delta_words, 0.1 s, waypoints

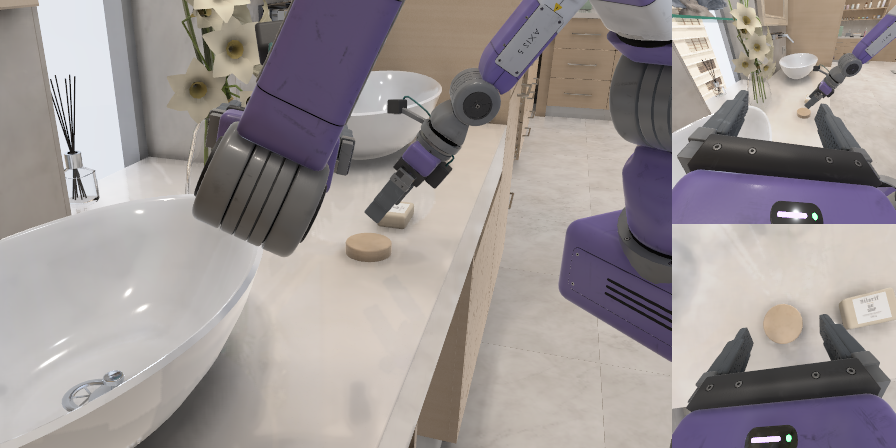R 82 377 994, -55 82 17, 38 6 92, 94. L -48 155 614, 0 7 100, 98 21 -1, 94. Camera 465, 0 38 92, 100 0 0

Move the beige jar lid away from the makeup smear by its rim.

R left 12 down 13 away 2 tipaway 1 cw 2 tipright 3 L right 0 tipaway 0
